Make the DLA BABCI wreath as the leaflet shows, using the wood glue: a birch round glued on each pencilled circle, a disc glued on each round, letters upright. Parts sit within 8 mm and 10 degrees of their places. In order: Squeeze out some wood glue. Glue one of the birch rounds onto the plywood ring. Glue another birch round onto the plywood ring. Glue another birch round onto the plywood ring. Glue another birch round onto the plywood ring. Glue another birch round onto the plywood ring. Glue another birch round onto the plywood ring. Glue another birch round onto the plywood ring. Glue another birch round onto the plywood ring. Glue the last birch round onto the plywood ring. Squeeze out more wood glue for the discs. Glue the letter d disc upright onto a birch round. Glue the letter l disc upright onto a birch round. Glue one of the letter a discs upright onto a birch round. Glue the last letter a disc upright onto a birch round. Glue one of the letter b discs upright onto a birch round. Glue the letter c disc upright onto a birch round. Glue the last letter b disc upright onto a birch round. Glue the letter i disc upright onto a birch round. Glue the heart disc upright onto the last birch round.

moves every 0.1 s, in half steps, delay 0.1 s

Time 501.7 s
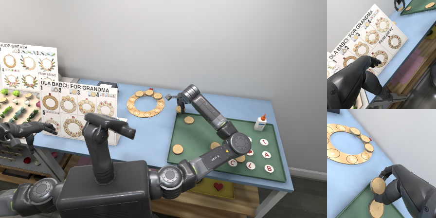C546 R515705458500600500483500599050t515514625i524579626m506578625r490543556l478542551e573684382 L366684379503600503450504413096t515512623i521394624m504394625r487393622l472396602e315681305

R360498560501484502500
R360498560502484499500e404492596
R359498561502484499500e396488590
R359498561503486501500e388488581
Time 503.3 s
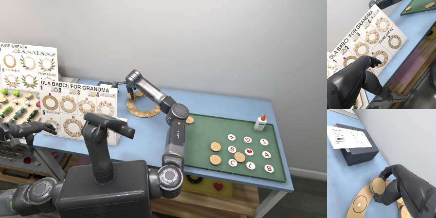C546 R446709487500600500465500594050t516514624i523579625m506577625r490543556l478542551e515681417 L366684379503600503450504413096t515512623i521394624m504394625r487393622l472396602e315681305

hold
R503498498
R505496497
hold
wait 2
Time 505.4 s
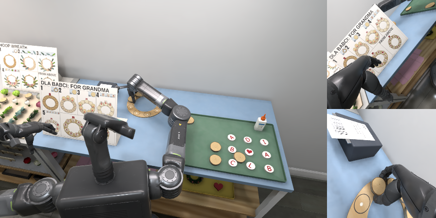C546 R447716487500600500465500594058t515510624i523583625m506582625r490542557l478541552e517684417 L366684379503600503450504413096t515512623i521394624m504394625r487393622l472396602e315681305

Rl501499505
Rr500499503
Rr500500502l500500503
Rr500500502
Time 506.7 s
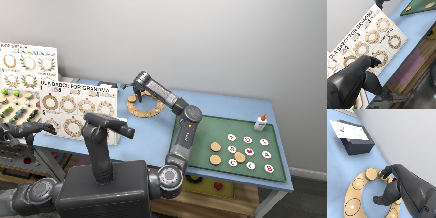C546 R461704476500600501465499594065t515507624i523587625m506587625r490540566l478539559e534681412 L366685379503600503450504413096t515512623i521394624m504394625r487393622l472396602e315681305

R622498401e623512422
R623500403e617512412
R624500405e609508400
R624500405
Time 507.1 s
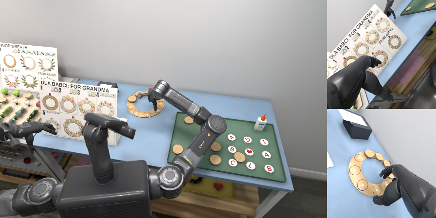C546 R485704458500600501465499594065t515507624i523587625m506587625r490540566l478539559e559683398 L366684379503600503450504413096t515512623i521394624m504394625r487393622l472396602e315681305

R623498403
R622500401
R622500404
R623500403
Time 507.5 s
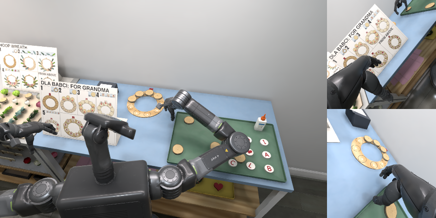C546 R509704440500600501465499594065t515507624i523587625m506587625r490540566l478539559e578684375 L366684379503600503450504413096t515512623i521394624m504394625r487393622l472396602e315681305

R623498403
R622498404e525492326
R622500404
R617506407
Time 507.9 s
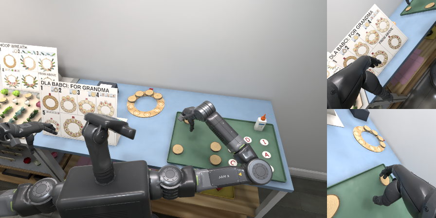C546 R533704422500600501465499594065t515507624i523587625m506587625r490540566l478539559e588682341 L366684379503600503450504413096t515512623i521394624m504394625r487393622l472396602e315681305

R611510413
R597512425e474512388
R581512437
R563512453
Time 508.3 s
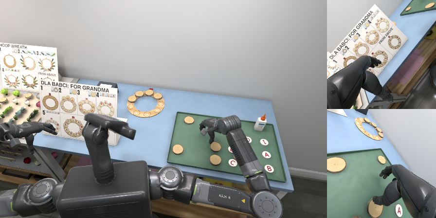C546 R555706406499600501465499594065t515507624i523587625m506587625r490540566l478539559e585682313 L366684379503600504450504413096t515512623i521394624m504394625r487393622l472396602e315681305

R544510468
R526504481
hold
hold
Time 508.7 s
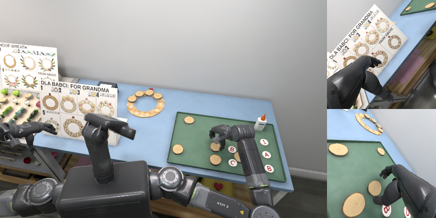C546 R564708398499600500465499594065t515507624i523587625m506587625r490540566l478539559e582684304 L366684379503600504450504413096t515512623i521394624m504394625r487393622l472396602e315681305

hold
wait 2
R498500501
R497500502
hold
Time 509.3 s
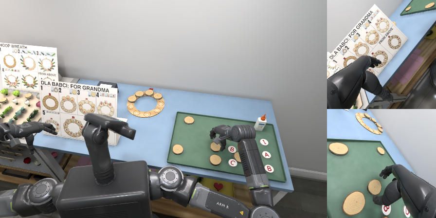C546 R565708398500600500465500594065t515507624i523587625m506587625r490540566l478539559e582684304 L366684379503600504450504413096t515512623i521394624m504394625r487393622l472396602e315681305

hold
hold
R498512501
R497524502
R497532502
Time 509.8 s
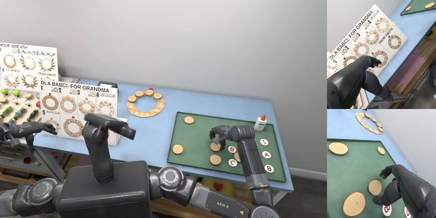C546 R564710399500600500465500594065t515507624i523587625m506587625r490540566l478539559e582684304 L366684379503600504450504413096t515512623i521394624m504394625r487393622l472396602e315681305

R498528501
R500522500
R500516500t500503500i500497500m500497500
Rt500506500i500495500m500495500
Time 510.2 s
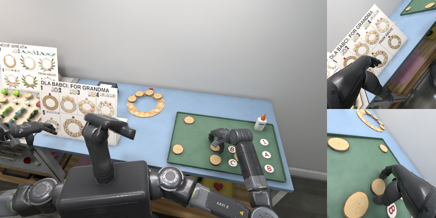C546 R564715399500600500465500594065t515507624i523587625m506587625r490540566l478539559e581684302 L366684379503600504450504413096t515512623i521394624m504394625r487393622l472396602e315681305

hold
Rt500505500i500495500m500495500
Rt500504500i500495500m500495500
Rt500499500i500495500m500495500
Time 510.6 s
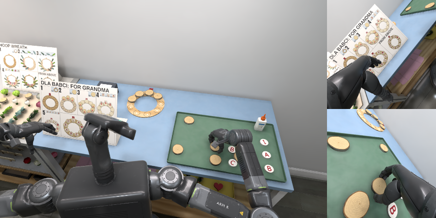C546 R564716399500600500465500594053t515513624i523580625m506580625r490540566l478539559e581684302 L366684379503600504450504413096t515512623i521394624m504394625r487393622l472396602e315681305

Rt500502500i500499500m501500500
Rt501508500i500499500m500499500r500500499l501500499
Rt501514499i500498500m500498500r500500497l501500497
Ri500496499m499496499
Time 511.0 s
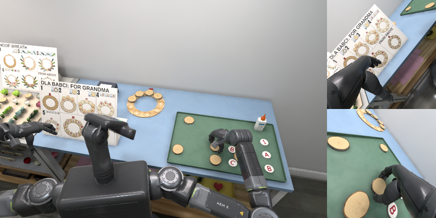C546 R564716399500600500465500594052t515514625i524580626m506580625r490540565l479539559e581684302 L366684379503600504450504413096t515512623i521394624m504394625r487393622l472396602e315681305

Rt500512498i499493499m500493498r500500497l500500497
Ri499492499r500500497l500500498
Rm500493499l500500498
Rr500500497l500501498
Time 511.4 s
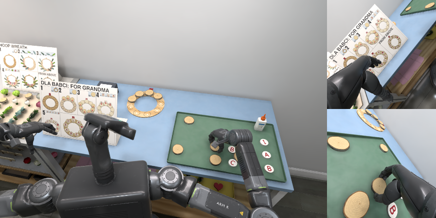C546 R564716399500600500465500594050t515514624i524579625m506579625r490540561l479540555e581684302 L366684379503600504450504413096t515512623i521394624m504394625r487393622l472396602e315681305

hold
Rt501512499r500501497l500501498
R500490500
R498476501
